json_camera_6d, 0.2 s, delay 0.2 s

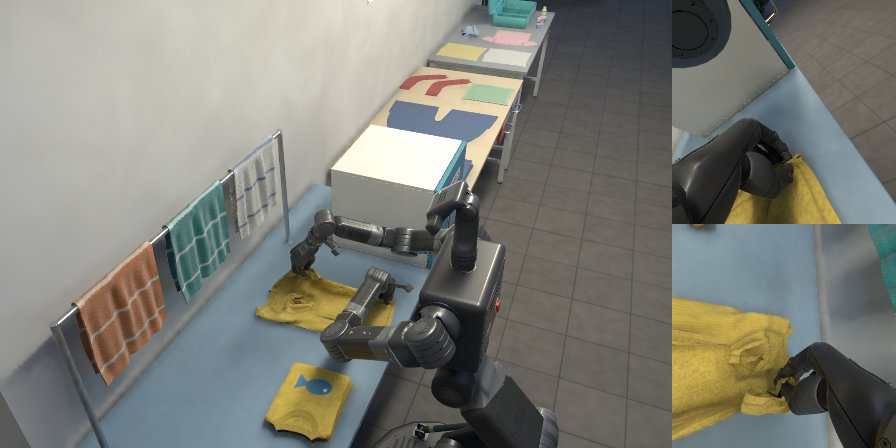R -106 167 2046, 6 57 82, -85 46 -26, 0, tips 12 54 118, 22 57 126, 4 61 128, -13 50 122, -28 51 109. L 185 277 2068, 2 80 61, -31 58 -75, 5, tips 16 -41 120, 20 -58 123, 4 -64 124, -13 -62 122, -28 -64 109. Base. Camera 1439, -2 -82 -58
{"right": {"position": [-0.106, 0.167, 2.046], "rotation": [0.526, 0.679, -0.513, -0.848, 0.463, -0.258], "gripper": 0.000, "thumb": [0.012, 0.054, 0.118], "index": [0.022, 0.057, 0.126], "middle": [0.004, 0.061, 0.128], "ring": [-0.013, 0.050, 0.122], "little": [-0.028, 0.051, 0.109]}, "left": {"position": [0.185, 0.277, 2.068], "rotation": [0.949, 0.175, -0.262, -0.315, 0.580, -0.751], "gripper": 0.005, "thumb": [0.016, -0.041, 0.120], "index": [0.020, -0.058, 0.123], "middle": [0.004, -0.064, 0.124], "ring": [-0.013, -0.062, 0.122], "little": [-0.028, -0.064, 0.109]}, "base": [0.000, 0.000, 0.000]}

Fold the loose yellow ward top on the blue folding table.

{"right": {"position": [-0.106, 0.166, 2.046], "rotation": [0.526, 0.679, -0.512, -0.848, 0.463, -0.258], "gripper": 0.000, "thumb": [0.021, 0.078, 0.102], "index": [0.020, 0.030, 0.113], "middle": [0.005, 0.043, 0.119], "ring": [-0.013, 0.049, 0.122], "little": [-0.028, 0.051, 0.109]}, "left": {"position": [0.185, 0.280, 2.068], "rotation": [0.949, 0.175, -0.262, -0.314, 0.583, -0.750], "gripper": 0.000, "thumb": [0.018, -0.059, 0.113], "index": [0.020, -0.045, 0.120], "middle": [0.004, -0.056, 0.122], "ring": [-0.013, -0.058, 0.122], "little": [-0.028, -0.060, 0.109]}, "base": [0.000, 0.000, 0.000]}
